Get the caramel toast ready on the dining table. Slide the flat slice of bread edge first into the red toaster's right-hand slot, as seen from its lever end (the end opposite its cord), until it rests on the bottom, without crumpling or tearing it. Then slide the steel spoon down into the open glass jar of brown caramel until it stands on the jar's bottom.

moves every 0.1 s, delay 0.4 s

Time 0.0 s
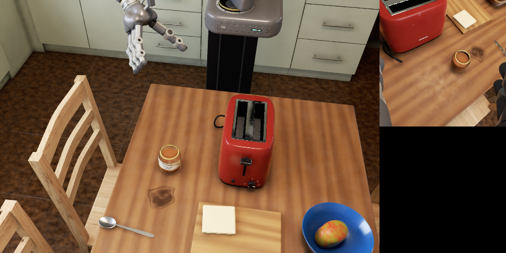C546 R478688513551559437429488431153t500408676i530590678m500590678r470590678e506579590

hold
Ri500503499r500503499
Ri500513494r500513494
Ri500520490r500520490
Ri500528483r500528483
Ri500522485r500522485
Ri500512491r500512491
Ri500506495r500506495
Ri500503497r500503497
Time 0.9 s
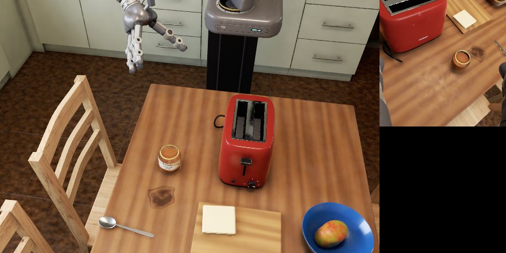C546 R478688513551559437429488431153t500408676i530610668m500590678r470610668e506579590

Rt500501500m500499500
R501500497500499501500t500509500m500491500
R502501494499498503500t500512500m500488500
R504502487497496506500t500511499m500490499
R507503479496493510500t500507502i500502498m500488503r500502498
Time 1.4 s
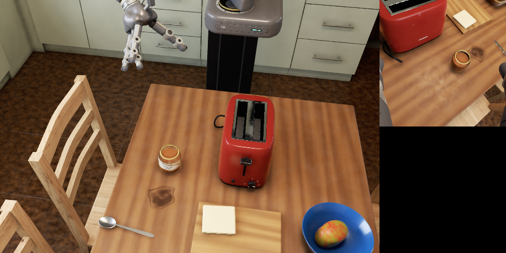C546 R478688513551559437429488431153t500407676i530623659m500590678r470623659e506579590

R509504470495490514500t500499500i500504497m500499500r500504497
R511505463494488518500t500500499
R513506458494486520500t500501500m500499500
R514505456494485520500t500515503i500498502m500476502r500498502
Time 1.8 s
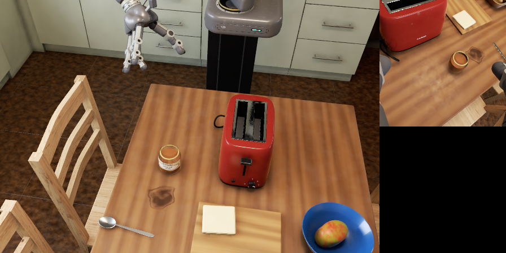C546 R478688510550560438432483429137t500418676i530621660m500578678r470621660e506579589

R513505455493485521500t500501500i500501499m500501500r500501499
R513505455493484521500t500499499m500507498
R514505455494483520500
R514505455495483520500i500503497r500503497
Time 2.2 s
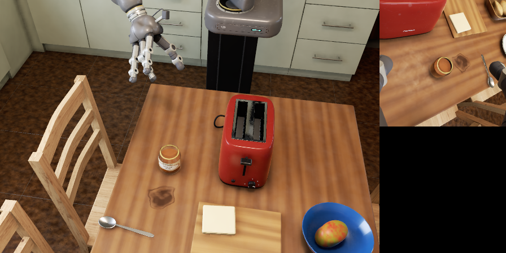C546 R484691492545568442457459419132t500420677i530624657m500575679r470624657e508579582

R514507457495483520500t500499499
R514509458495483519500
R514512459496483519500
R514515460496482519500
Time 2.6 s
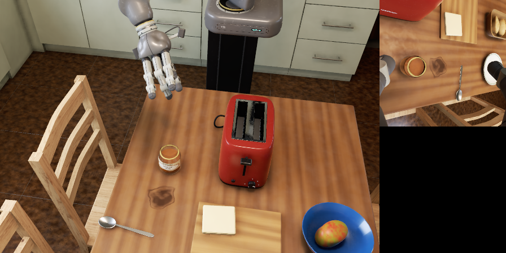C546 R490693472538575446494444417132t500421677i530622659m500576679r470622659e508582573

R514519463497481518500
R514522465498481517500
R514525466498481517500
R515529468498481517500
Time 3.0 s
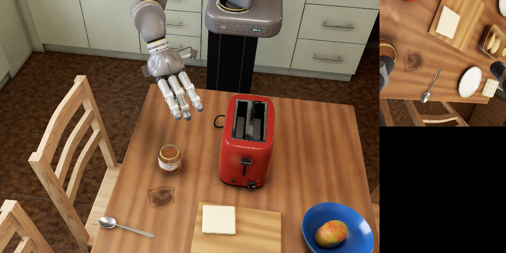C546 R496698454530582450533442425133t500421676i530622659m500577678r470622659e508587562

R515532470499481517500
R515535472499481516500
R515537475500481515500
R514538478500482514500
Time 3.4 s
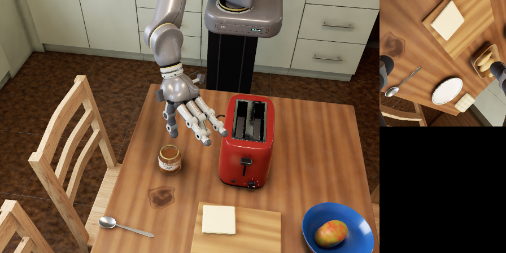C546 R503709438522587456567453442133t500421676i530622659m500577678r470622659e510596547

R513537481500483513500
R512535483501484511500
R510530486501487510500
R508525489500490508500
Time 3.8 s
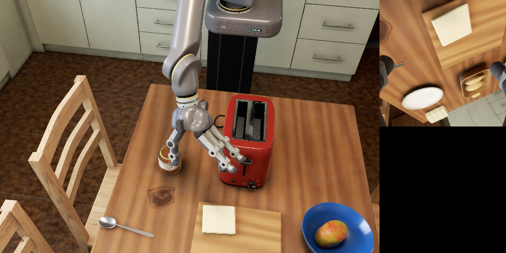C546 R509724426514591461590472467133t500421676i530622659m500577678r470622659e514608533

R506518492500492506500
R503511496500495504500
R502506498
R501502499500499500500
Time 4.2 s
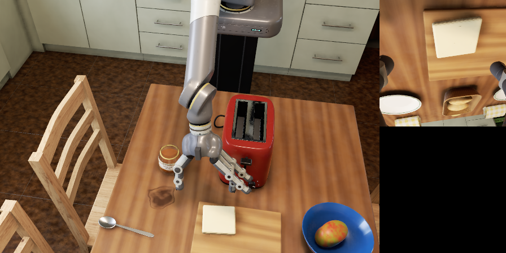C546 R514739419508593465598487488133t500421676i530622659m500577678r470622659e519618523

hold
hold
R501501500
R503507496
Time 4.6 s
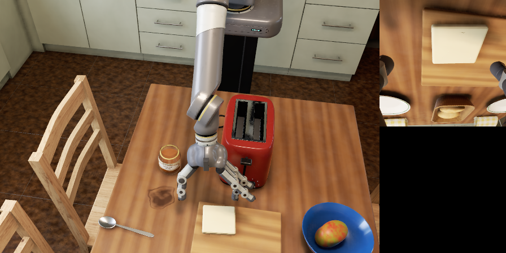C546 R516743417506594465600492495133t500421676i530622659m500577678r470622659e521621521

R506515491500501500500
R509524485
R511528483
R509526488
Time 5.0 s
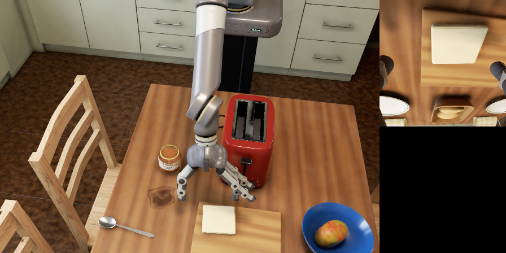C546 R516744417506594465600492495133t500421676i530622659m500577678r470622659e521623520

R504522494t500501500i500503498r500503498
R500516498t500504501i500501499m500495501r500501499
R498513500t500504500i500502498m500497500r500502498
R495507500t500501500m500499500
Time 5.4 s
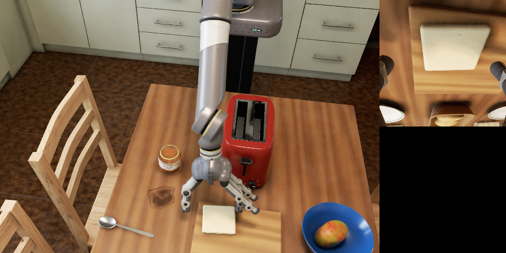C546 R520755411506594466599492494133t500421676i530622659m500577678r470622659e523634514

R493502500t500502500i500498502m500497500r500498502
R492500501t500501500i500501499r500501499
R492500501500500499500t500503500m500496500
R492500501t500503500i500501499m500496500r500501499
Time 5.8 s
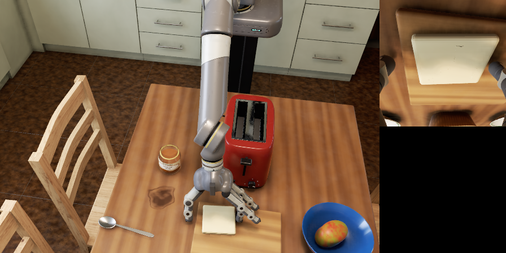C546 R520762410506594466599492494127t500424676i530624658m500574678r470624658e523639513

R492500501t500507500m500496500
R492500500t500508500m500496500
R492500500t500509500m500492500
R491500501t500507500m500495500
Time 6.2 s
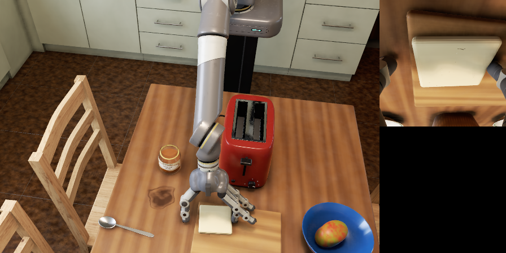C546 R517762410506594465599491494123t500425676i530623658m500572678r470623658e521639513

R491500501500500499500m500495500
R493500500t500499500m500495500
R495500500t500499500m500496500
Rt500501500
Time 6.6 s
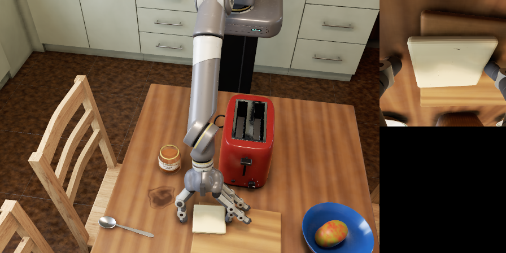C546 R513762410507594466599491494108t500434676i530623659m500565678r470623659e518640514

R499499500500500499500t500501500i500501499m500497500r500501499
R500498500499500496500t500502500i500499501m500494500r500499501
R500496500499500492500t500502500i500502498m500497500r500502498
R500495501500500490500i500502498m500497500r500502498
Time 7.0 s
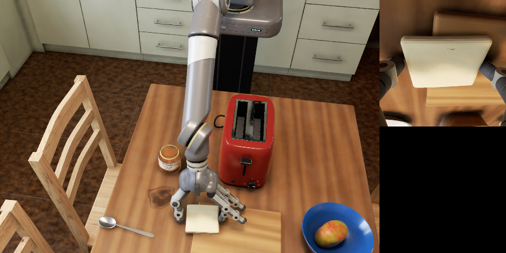C546 R510762410507594466599490494103t500435676i530623659m500561678r470623659e516641514

R500494500499500489500t500504500i500499501m500496500r500499501
R499495500499500488500t500504500i500502498m500498500r500502498
R497496500499500488500t500505500i500503497m500496500r500503497
R496497500499500489500m500497500e483513506
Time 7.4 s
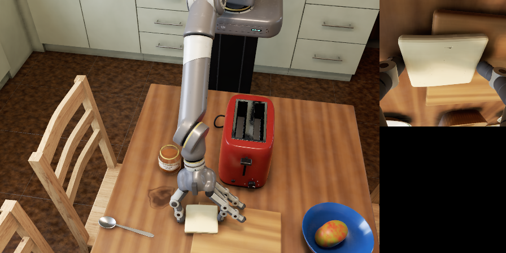C546 R510761410515592465598482494097t500437676i530622659m500557678r470622659e510642516

R497496500499500489500t500507500m500495500
R498497500499500488500t500499500m500499500
R496498500499500488500t500501500i500501499m500495500r500501499
R495498501499500488500t500502500i500499501m500494500r500499501
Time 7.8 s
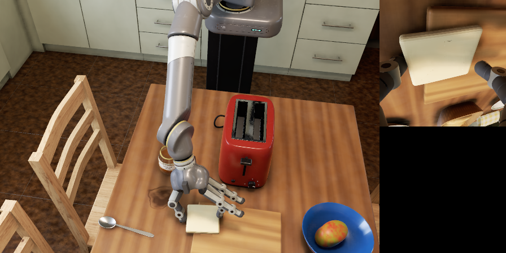C546 R510759410530588464594465494090t500441676i530622660m500554678r470622660e501647519

R496499501499500488500i500498502r500498502
R498500500500500490500t500503500i500498502m500495500r500498502
R499501500500500493500t500504500i500498502m500496500r500498502
R500501500500500496500
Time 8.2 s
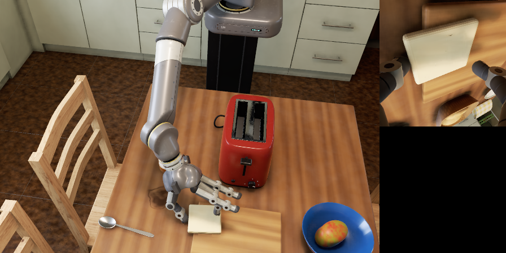C546 R509757410545581463586450495083t500444676i530621661m500550678r470621661e494655522

Rt500503500i500499501m500497499r500499501
Rm500497498
hold
Rm500499498
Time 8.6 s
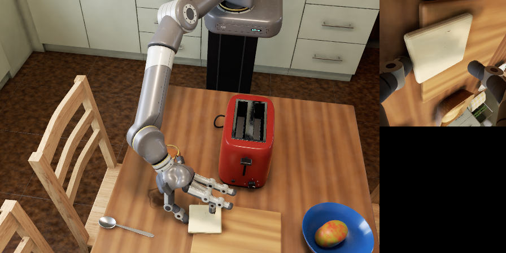C546 R508756410555575462579439495073t500447676i530618663m500544678r470618663e492661522

R501500500t500503498i500507493m500503497r500507493
R502500500t500508492m500499491
R503500499t500511486m500494485
R503501499500500499500t500511484m500497493
R504501499t500504493m500497493
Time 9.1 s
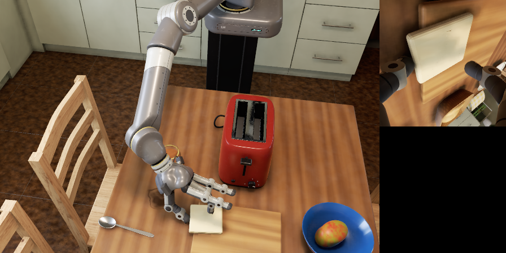C546 R508756410555574463579439495068t500449676i530617664m500540676r470617664e492662522

R504501498499500499500t500500498
R504501498t500499500
R504502498500500499500t500500499
R504501498t500502497
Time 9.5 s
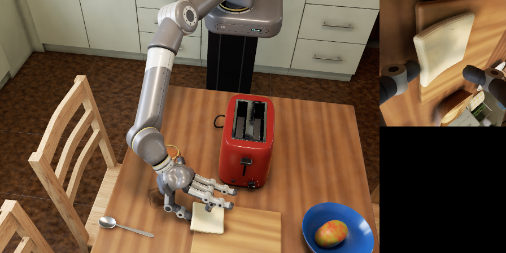C546 R509757410556574463578438495051t500461662i530619662m500536664r470619662e492662522

R504501498500500498500t500501502i500504496m500497499r500504496
R503500499t500499502i500506495m500497500r500506495
R503499499500500498500t500510499m500495500
R503497500500500497500t500511497m500495500
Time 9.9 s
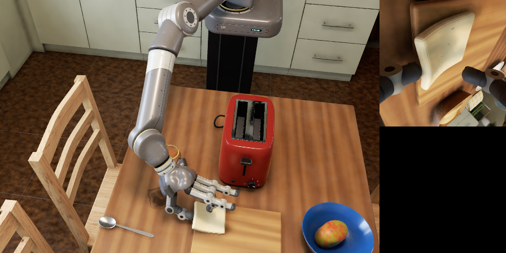C546 R511757409557573462577437495049t500462660i530619662m500534660r470619662e493664521

R503497500500500496500m500495500
R502497500499500496500m500495500
R502497500499500496500t500500499i500499501m500498499r500499501
R502496500500500496500t500501500i500500499m500498500r500500499
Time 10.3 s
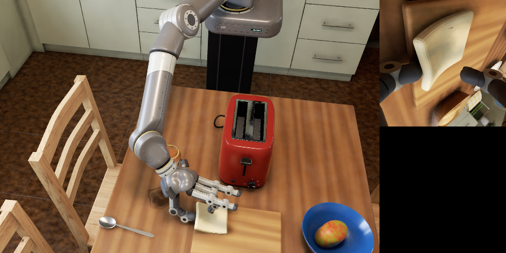C546 R513757408559571462576435495042t500466660i530623658m500531660r470623658e493665521

R502497500500500497500t500499499i500499501m500498499r500499501
R502499500i500498502m500498500r500498502
R501500500t500506500i500503498m500494501r500503498
R502499500500500501500t500512501m500489501
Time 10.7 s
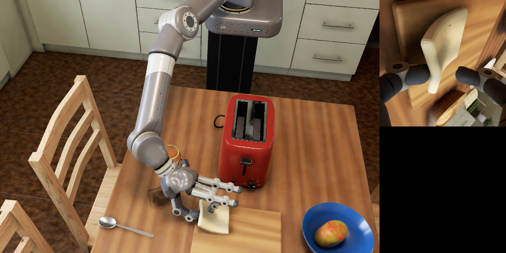C546 R514756408563567462571430496031t500472658i530624657m500526660r470624657e493668522

R502500500500500502500
Rt500508500m500495500
R500500500500500501500t500502499m500497499
Rt500502499
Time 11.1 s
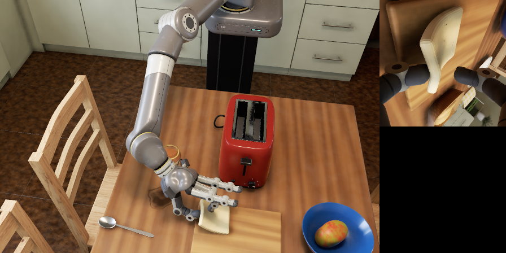C546 R515755408565566462570429496025t500474658i530623659m500522660r470623659e492667522

Rt500498499i500501499m500497499r500501499
Rt500500499i500498501m500496499r500498501
Ri500497503r500497503
Ri500497502r500497502
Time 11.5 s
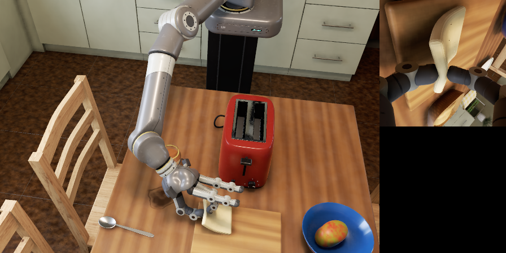C546 R515755408563567462572430496009t500483658i530623658m500515660r470623658e493666522

R500499500500500501500i500499500m500498499r500499500
R501498500500500503500t500501499i500499501m500498499r500499501
R502496499501500505500i500495504r500495504
R505494498501500509500
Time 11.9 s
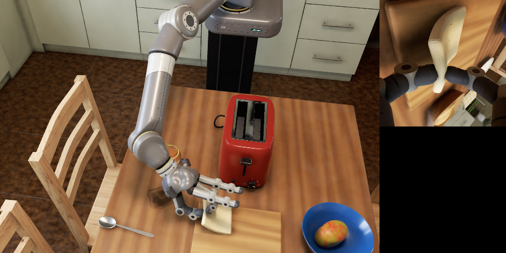C546 R515755408563567462572430496007t500482658i530619662m500512660r470619662e493666522

R507491498501500512500t500501500i500498501r500498501
R508488497501500515500i500499500r500499500
R510487497501500518500i500499501r500499501
R510486497502500519500i500499501r500499501
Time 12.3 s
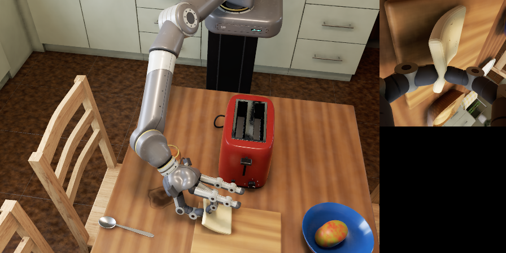C546 R515754408560570462574433495006t500482657i530618663m500511659r470618663e493663521

R509483497502500518500
R507478499502500517500i500501499m500499500r500501499
R506472502502501516500i500502498r500502498
R505463505502502514500i500504497r500504497
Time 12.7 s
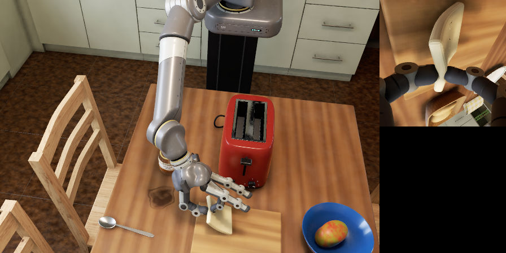C546 R519749407540584463589455495006t500482658i530614665m500511659r470614665e503643519

R504456507502502512500i500504497r500504497
R505454509502502510500i500504497r500504497
R509456512502502509500
R515459514502502507500i500502498r500502498
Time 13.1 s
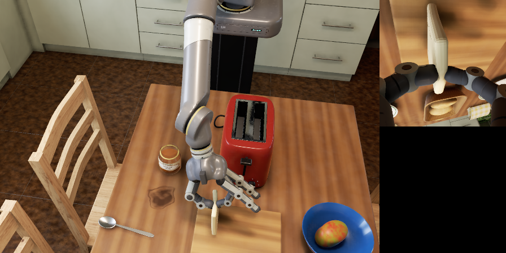C546 R521739407518592465597478493006t500482658i530615665m500511660r470615665e518627519

R522461516503502505500i500502498r500502498
R527465518503502504500
R530467519502502503500
R531468520502502502500
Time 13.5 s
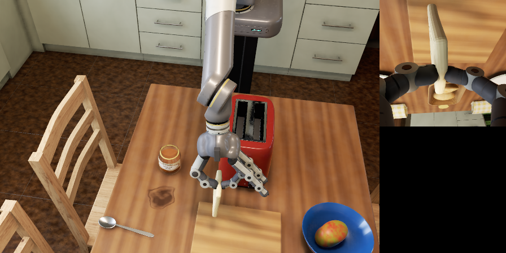C546 R524719411503594466599493490006t500482658i530619662m500511660r470619662e530611526

R530468521i500501500r500501500
R527474524501501501500e520478523
R523481528501502501500e518478524
R519489534i500501499r500501499
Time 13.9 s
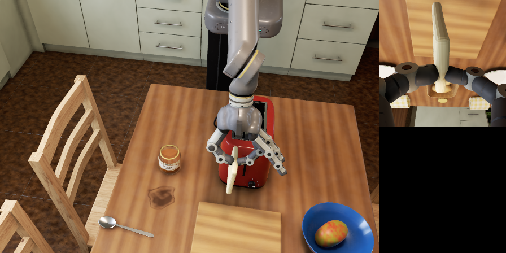C546 R536703419497595468599498487006t500483658i530620660m500511660r470620660e540599534

R513496539
R510500543
R511501543
R511501543
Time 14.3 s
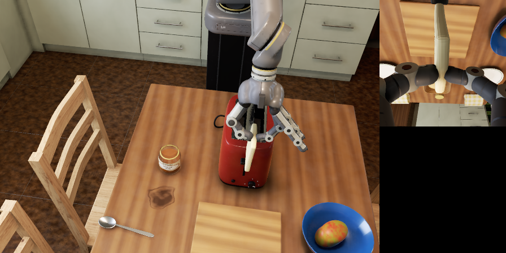C546 R547693431495595468599500484006t500483658i530622660m500511660r470622660e547588546

R510502543
R508502540
R507501534
R505501524
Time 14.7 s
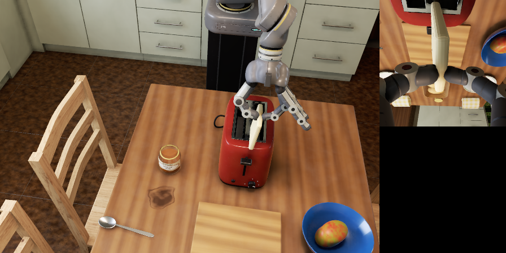C546 R552693450495595468599500484006t500483658i530621661m500511660r470621661e548579560

R504501514
R502501506
R500500502501500500500
hold
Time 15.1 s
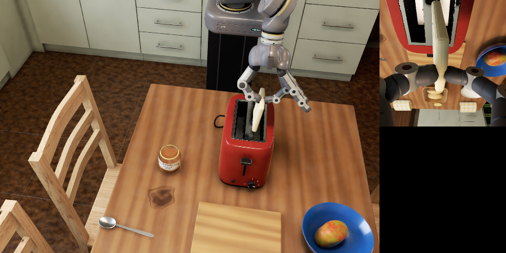C546 R555694467495595468599500484006t500483658i530621661m500511660r470621661e548575572

R500499499501500500500
hold
hold
hold
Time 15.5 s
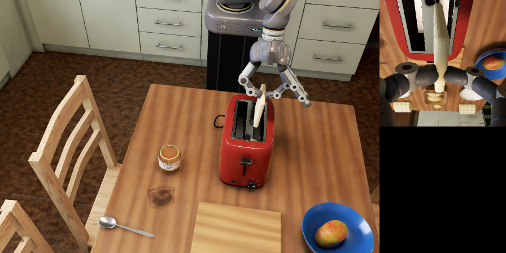C546 R556694469495595469599500484006t500483658i530621661m500511660r470621661e548574573

hold
hold
hold
hold
